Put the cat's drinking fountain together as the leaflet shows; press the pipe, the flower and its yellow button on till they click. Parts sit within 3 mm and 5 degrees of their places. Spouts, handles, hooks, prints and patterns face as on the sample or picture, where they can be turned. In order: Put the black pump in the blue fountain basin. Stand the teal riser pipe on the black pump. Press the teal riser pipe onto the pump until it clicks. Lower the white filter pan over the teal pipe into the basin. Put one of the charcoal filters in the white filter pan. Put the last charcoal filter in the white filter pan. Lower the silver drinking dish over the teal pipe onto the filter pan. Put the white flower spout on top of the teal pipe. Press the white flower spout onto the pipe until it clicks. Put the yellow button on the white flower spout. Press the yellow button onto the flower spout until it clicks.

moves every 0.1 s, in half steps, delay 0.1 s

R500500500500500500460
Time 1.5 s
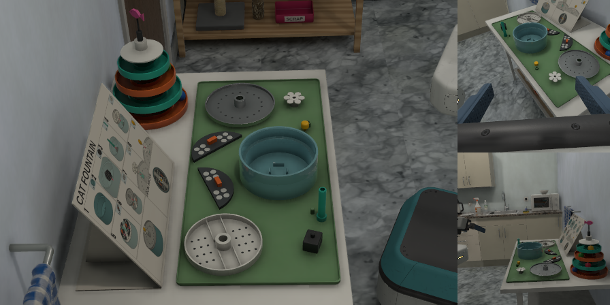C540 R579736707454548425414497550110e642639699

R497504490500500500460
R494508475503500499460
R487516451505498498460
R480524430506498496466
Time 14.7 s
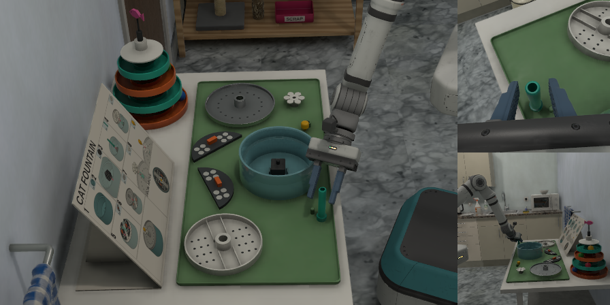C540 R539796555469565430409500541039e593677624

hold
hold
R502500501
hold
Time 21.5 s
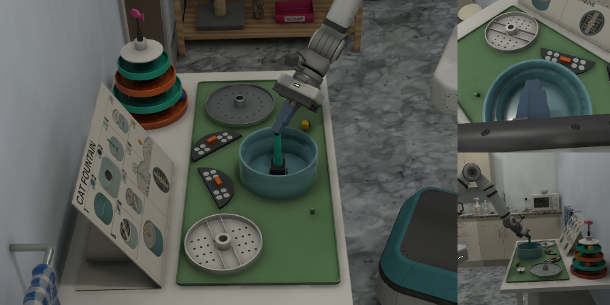C540 R516778596447562443427500568000e592663648

R502544501
R502552501
R504552501
hold
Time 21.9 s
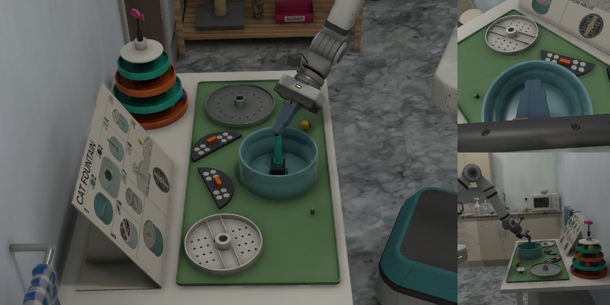C540 R516779596445559441427499568000e591665648

hold
R500522500
R500494500
R499478497
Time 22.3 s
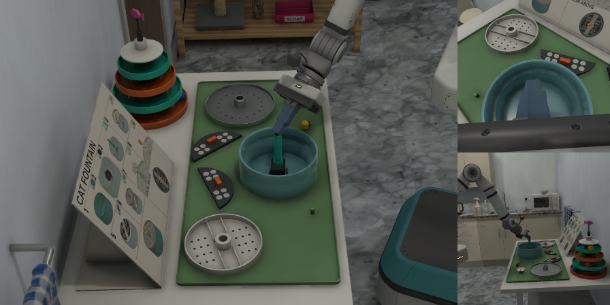C540 R516779596447562443427500568000e593663648

R500468500
R502478501
hold
hold
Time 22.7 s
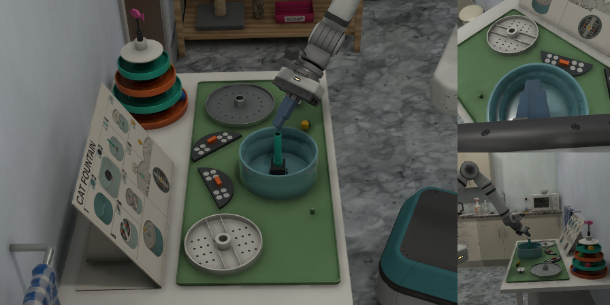C540 R516774596447564444427500568000e596660649

R496490492500500500540
R490482480500500500540
R479490457500500500540
R467506431500500500540
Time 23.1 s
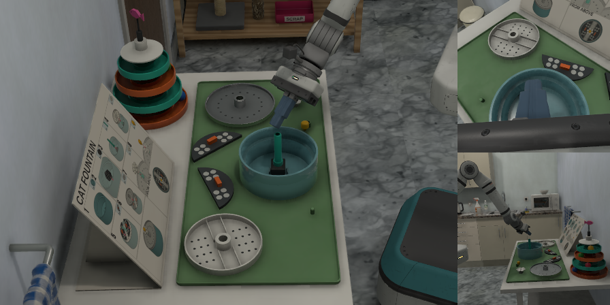C540 R514772591447563443427500568008e596661647

R457520415499500502540
R453528410497500503540
R453534410
R453538410
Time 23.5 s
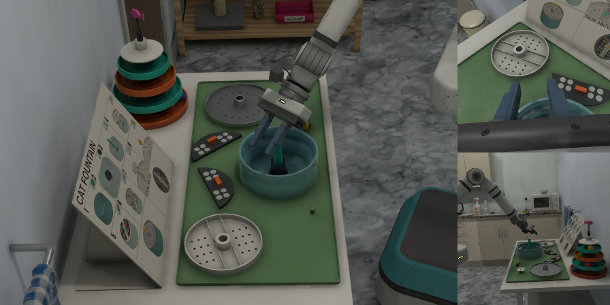C540 R504778572447562443427500568044e589672636

R453542410497498501500
R454544412497498503500
R453548416
R455548421
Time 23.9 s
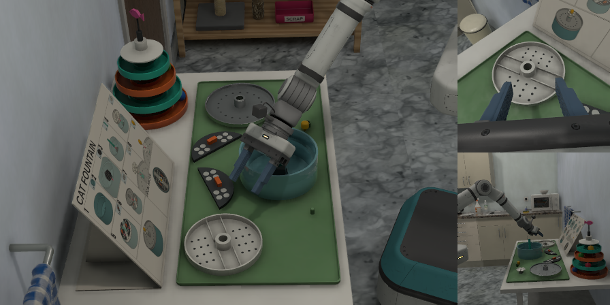C540 R494787552447561442426500568057e583690625

R465546437
R473538457497500501500
R484520478
R494506494
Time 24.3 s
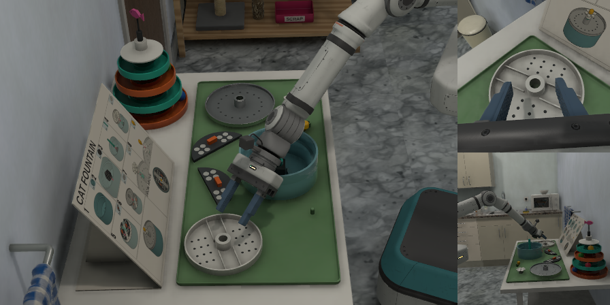C540 R489795542446560441426501568057e580703620

hold
hold
R490520492
R482540483
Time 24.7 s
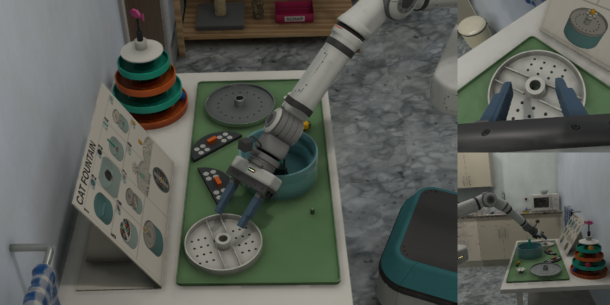C540 R488797541446560441426501568057e579706619

R481546481
R485536482
R489524488
R492518491
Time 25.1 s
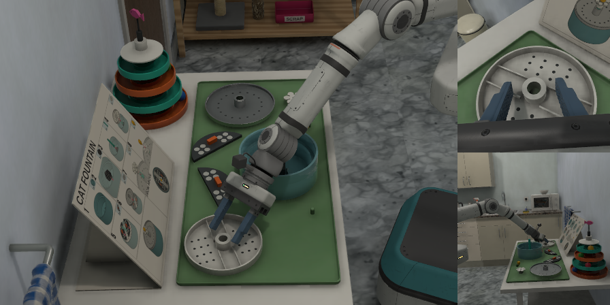C540 R485805538446560441426501568057e578717617

R495508496
hold
hold
hold
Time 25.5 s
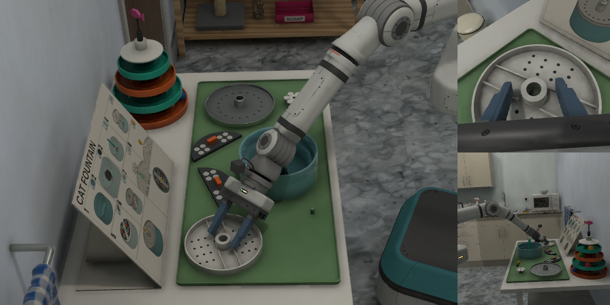C540 R484806537446560441426501568057e577718617

R500500500500500500460
R500500500500500500460
R500500500500500500460
R500498500500500500460
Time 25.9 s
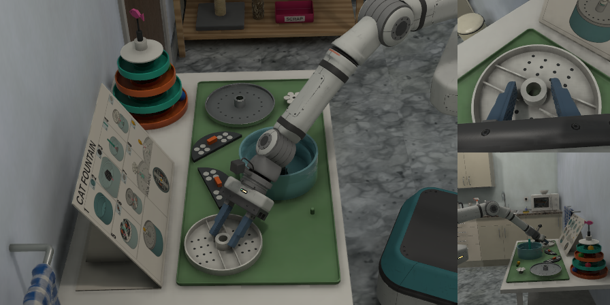C540 R484806537446560441426501568036e577719617

R500498500500500500464
hold
hold
hold
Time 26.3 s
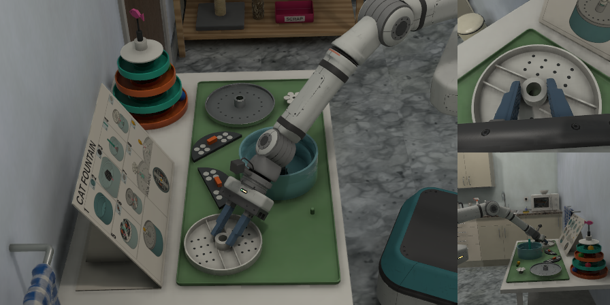C540 R484806537446560441426501568034e577718617

R500482500
R502462501
R506438506500490500500
R512424515500480500500
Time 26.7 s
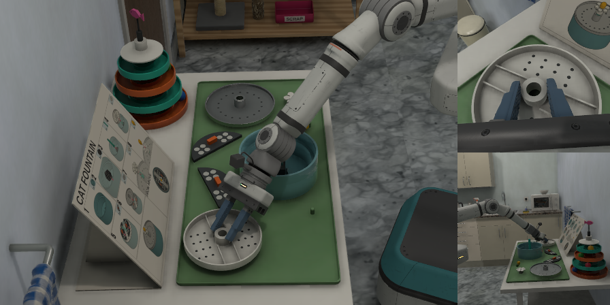C540 R484799537448560439424500565034e578712619

R519426525500472500500
R526436536500466500500
R530446542500464500500
R532452549500464500500
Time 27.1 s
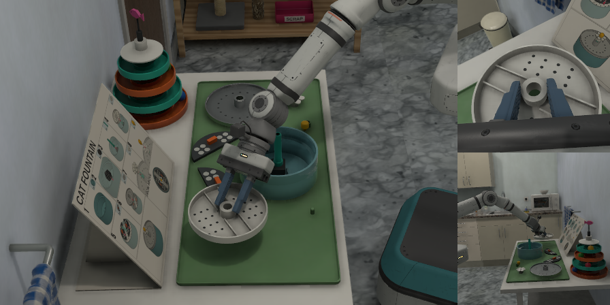C540 R489784545463560429411500546034e578699627

R534458554500464500500
R535462557501462498500
R537466559501462498500
R536472561500462500500
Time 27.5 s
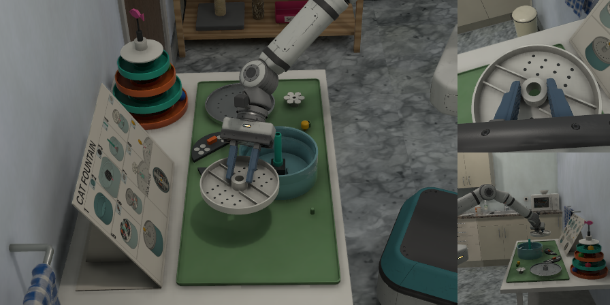C540 R497776557484560422402500521034e577690637

R537474564500464500500
R539478564500464500500
R539480564498462499500
R540486567498462499500
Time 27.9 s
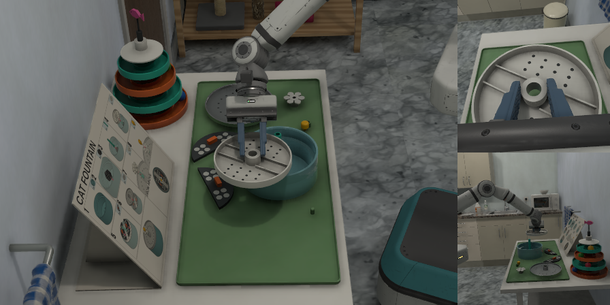C540 R505771571505560420400500494034e575686645

R540488569500462500500
R540490569500464500500
R539496571501464498500
R539502571501466498500
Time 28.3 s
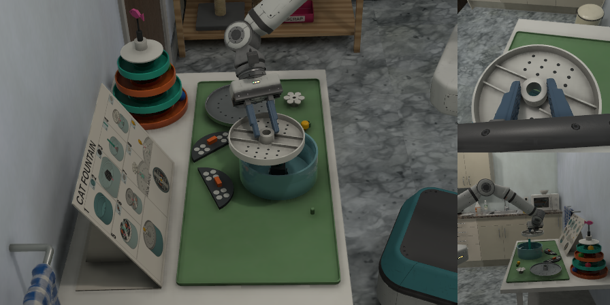C540 R513769586526560425405500467034e574685652

R532512560500474500500
R523520544500484500500
R514516522
hold
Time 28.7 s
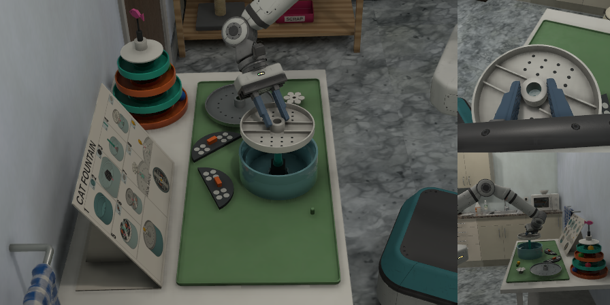C540 R518772596536560429411501455034e573686655

hold
R500500500
hold
R500504500
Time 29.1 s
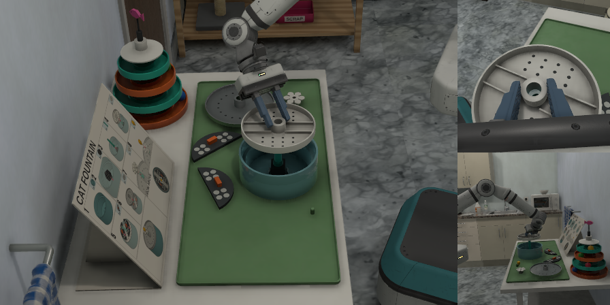C540 R518772596536560429411501455034e573686655

R500510500
R498516499
R498522499
R500534500
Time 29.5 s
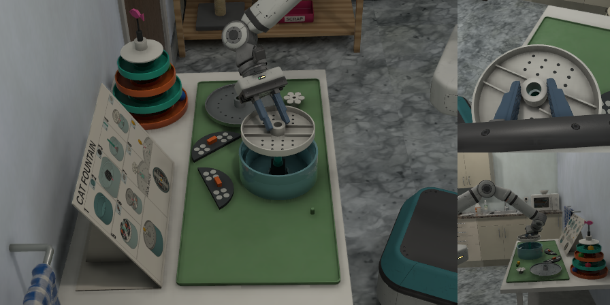C540 R518775596536560429411501455034e572688655

R502546501
R500552500
R500554500
R500550500
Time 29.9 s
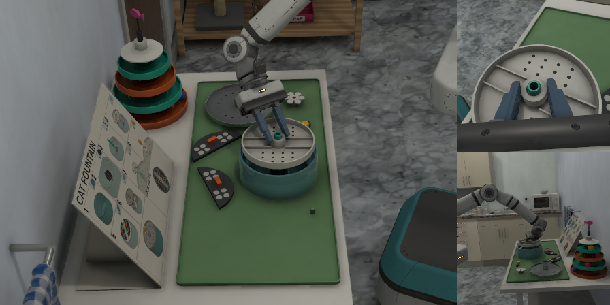C540 R518786596536560429411501455034e569694655

R502542501
R502530501
R500520500
R500510500
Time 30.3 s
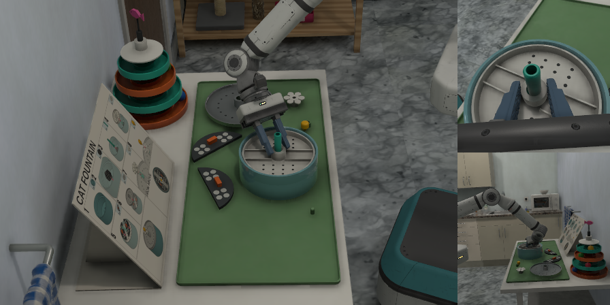C540 R518794596536560429411501455034e567699654

R500504500
hold
hold
R500502500500500500514
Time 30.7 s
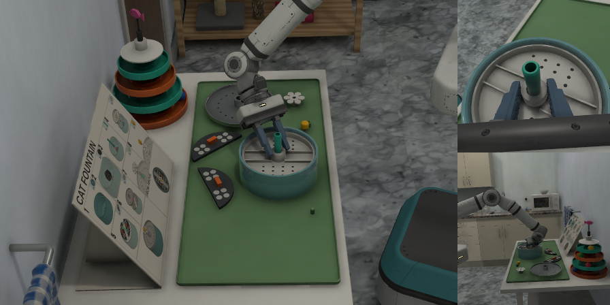C540 R518794596536560429411501455034e567699654

hold
hold
hold
hold
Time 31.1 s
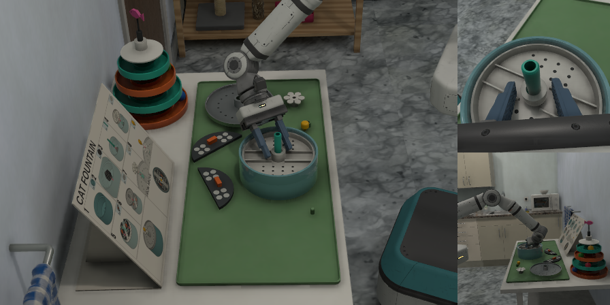C540 R518794596536560429411501455048e566700654

hold
R500498500
hold
R499490502
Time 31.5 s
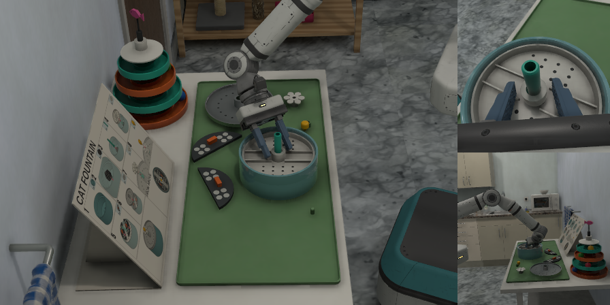C540 R518794596536560429411501455048e567700654

R498478506
R495460509502496501500
R493444514506492502500
R489444513511486506500
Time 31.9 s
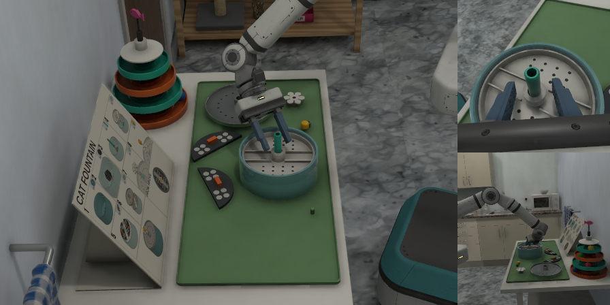C540 R517786598537562431412501453048e568695655

R487458508514478509500
R484472503517472512500
R482482502519470513500
R481488500518470515500
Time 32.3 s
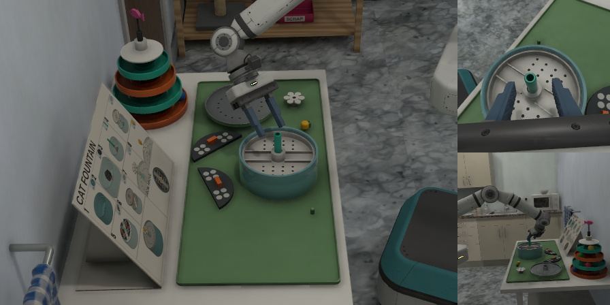C540 R513779599543573447422500437048e569696652

R480492497516470514500
R480496497516470516500
R478498497515470518500
R476500496513470517500
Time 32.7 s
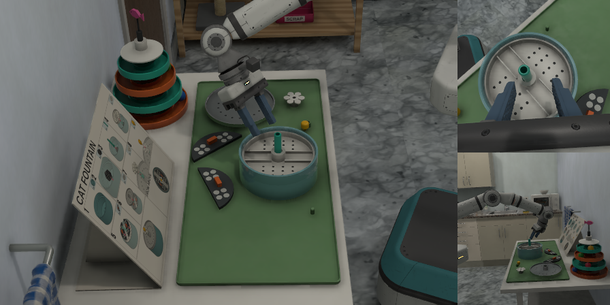C540 R509778598544583466439500421048e568702646

R474502495513472517500
R474504495512472519500
R477504494510470520500
R475506493510470520500
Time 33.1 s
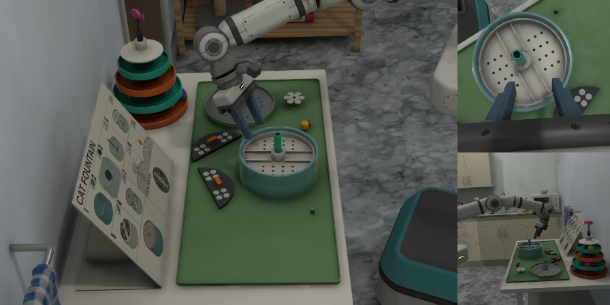C540 R503778597537591483458500409048e567710641

R473508493507470522500
R473510493507470522500
R473506493505472523500
R474508491505472523500
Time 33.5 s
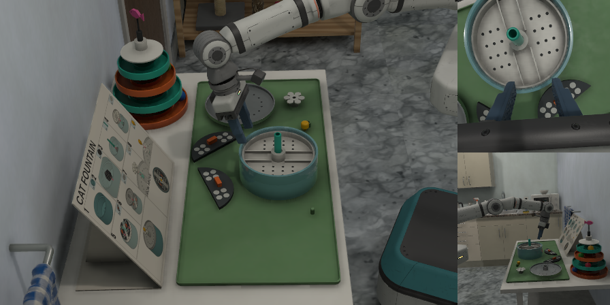C540 R497780596524597495479500402048e568714636

R474508491505470523500
R474512491503470522500
R474512489500472523500
R474510489499472523500
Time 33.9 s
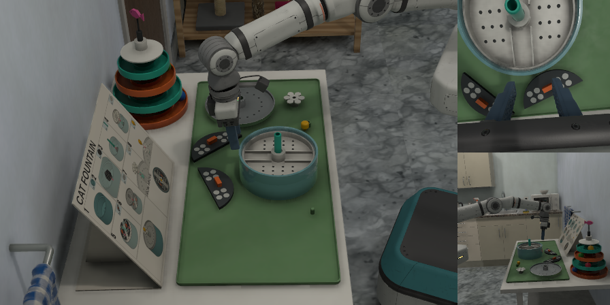C540 R491783593507600500501500400048e570711633

R476510490499470523500
R474514489499470523500
R475514487497472522500
R474522485495472521500
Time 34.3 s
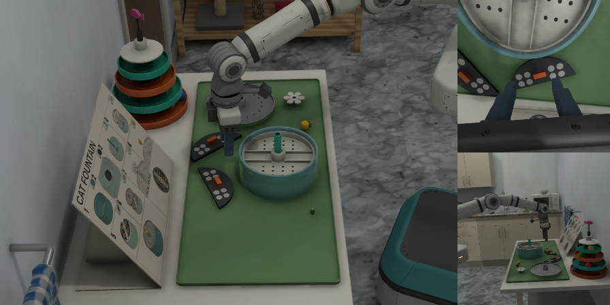C540 R486786591491600498523500403048e572705633

R470536483493472521500
R477550488495480515500
R489554494497492508500
R499540497
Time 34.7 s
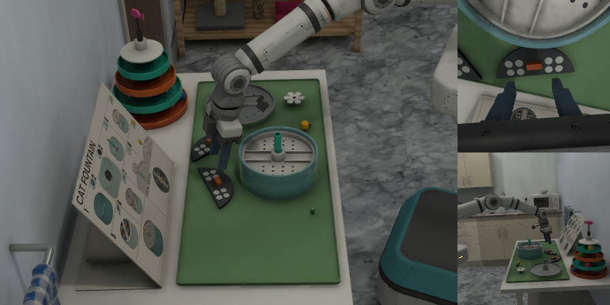C540 R481795588481598492537500407048e571708632

R500520500
R500504500
hold
hold
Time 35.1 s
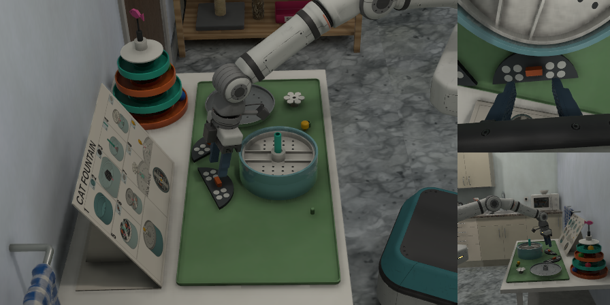C540 R481798588481598492537500407048e571710632

hold
R498520499
R497540497
R497544497
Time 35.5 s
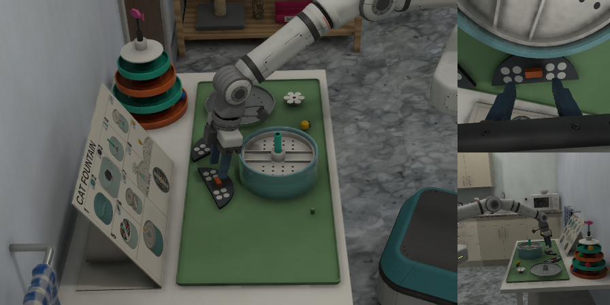C540 R481802588481598492537500407048e570713632

R496534499
R498526499
R498518499
R500510500
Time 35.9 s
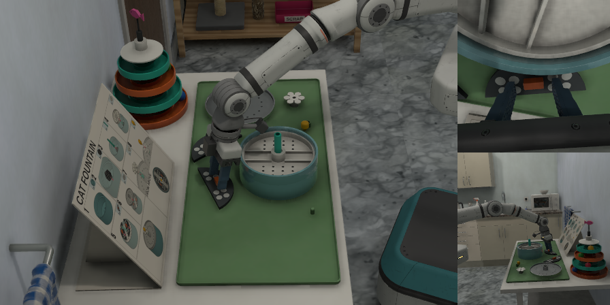C540 R480808587481598492537500407048e569718631

hold
hold
hold
R500498500500500500460
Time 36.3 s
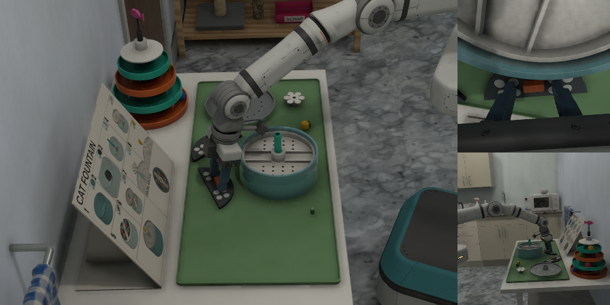C540 R480809587481598492537500407048e569718631

R500498500500500500460
R500500500500500500460
R500500500500500500460
R500500500500500500467
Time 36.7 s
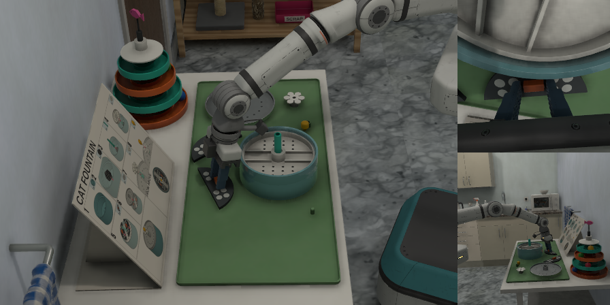C540 R480809587481598492537500407027e569719631

hold
hold
hold
R500480500
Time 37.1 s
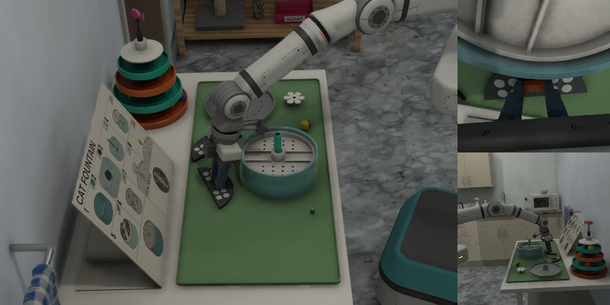C540 R480809587481598492537500407026e569719631

R500458500500502500500
R502442501500514500500
R506442502500528500500
R506448500500536500500
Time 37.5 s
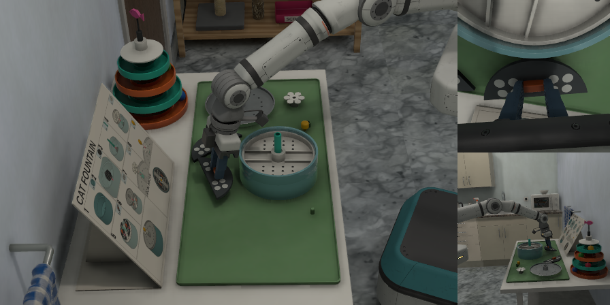C540 R480798588480598494527500404026e571711631

R506456500500538500500
R506464500500538500500
R508464503500538500500
R512466502500538500500
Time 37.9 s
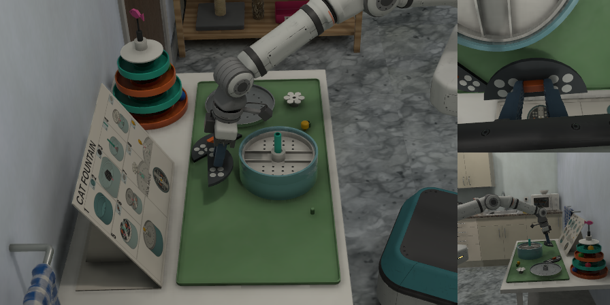C540 R482790588479598500498499400026e573706630

R515466501501538498500
R515468499501538498500
R515468499502538501500
R519468500500538500500
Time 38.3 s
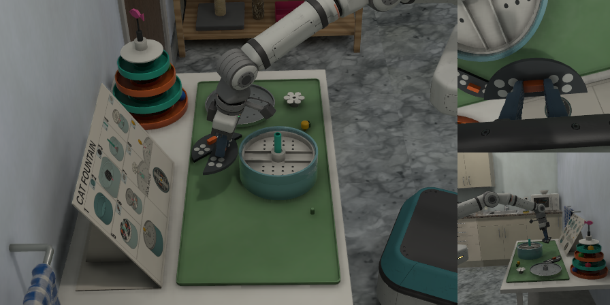C540 R485783588480598506469500405026e575702629

R521470501500538500500
R523472500500538500500
R526474498500538500500
R530476498500538500500
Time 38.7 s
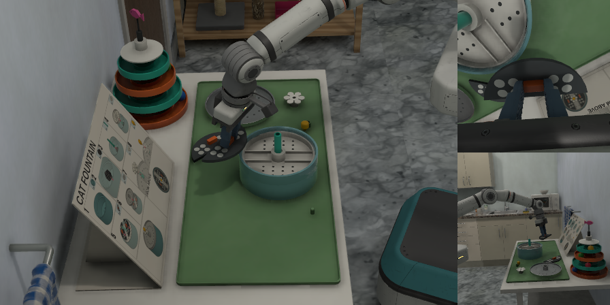C540 R490776588483598511443500418026e578697628

R530478498500538500500
R532482498501538498500
R532484498501538498500
R535488497500538500500
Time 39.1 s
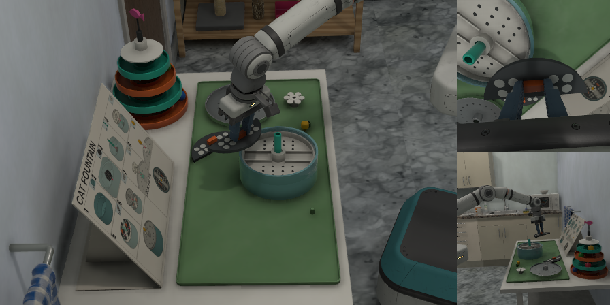C540 R497772588487598516422500437026e581693627

R537490498500538500500
R537494498500538500500
R537498498500538500500
R537502496500538500500
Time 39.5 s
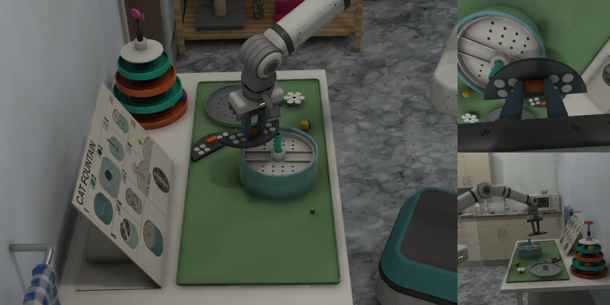C540 R505771587492598519407500462026e584688626

R537504496501538498500
R535512495501538498500
R533518497500538500500
R533534497500536500500
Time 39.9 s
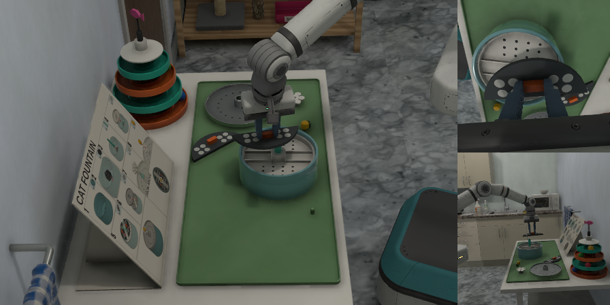C540 R513774586498598520400500491026e586686625

R531550496500532500500
R518560498500518500500
R506556500500506500500
R502534501
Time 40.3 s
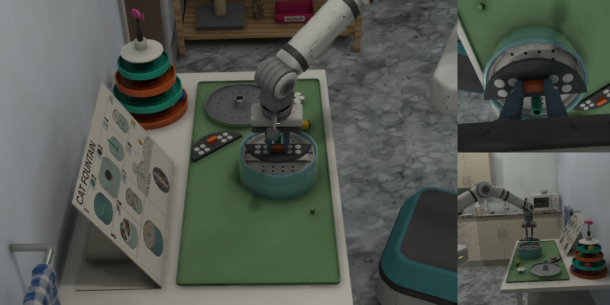C540 R517786586501598521400500506026e585689623

hold
R500498500
hold
R500502500
